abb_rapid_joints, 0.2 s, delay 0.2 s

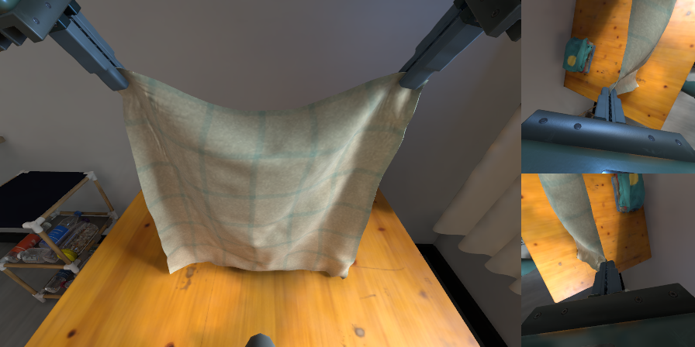R joints 139 51 -86 112 -66 95 -22, 380 -174 1171, 47 17 -86, 88 -8 47, 2. L joints 150 51 -103 110 -61 85 -31, 391 171 1166, 46 -20 -87, -89 -1 -46, 2. Torso joints 280. Base. Head 0 36. Camera 116 0 1223, 81 0 -59, 0 -100 0
T_ROB_R: MoveAbsJ [138.6,51.4,-85.9,111.6,-66.5,94.6,-21.8], vmax, fine, tool0;
T_ROB_R: g_MoveTo 1.6;
T_ROB_L: MoveAbsJ [150.1,50.5,-102.7,110.0,-60.7,85.3,-31.2], vmax, fine, tool0;
T_ROB_L: g_MoveTo 1.8;
Set_torso [279.7];
Set_base [0.0,0.0,0.0];
Set_head [-0.1,36.1];

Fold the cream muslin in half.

T_ROB_R: MoveAbsJ [135.5,47.2,-91.2,106.8,-71.1,94.4,-25.8], vmax, fine, tool0;
T_ROB_R: g_MoveTo 2.7;
T_ROB_L: MoveAbsJ [145.3,45.8,-105.9,104.9,-65.1,85.5,-34.3], vmax, fine, tool0;
T_ROB_L: g_MoveTo 2.9;
Set_torso [278.8];
Set_base [0.0,0.2,0.0];
